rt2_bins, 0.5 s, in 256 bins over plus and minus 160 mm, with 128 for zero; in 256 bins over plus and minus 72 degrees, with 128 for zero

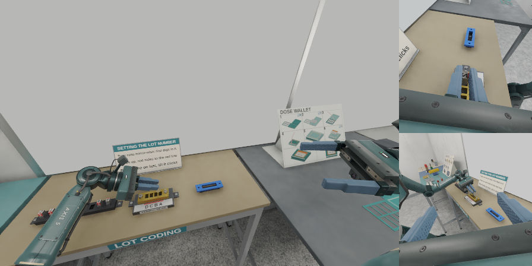R 301 -329 307, 43 89 -15, 90 -43 3, 110. L 521 62 83, 6 -89 -44, -99 -2 -10, 13. Base. Camera 118 -20 522, 85 -19 -49, -22 -98 0

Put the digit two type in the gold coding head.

0 128 128 128 128 128 128 0 125 124 121 127 128 128 255 128 128 128
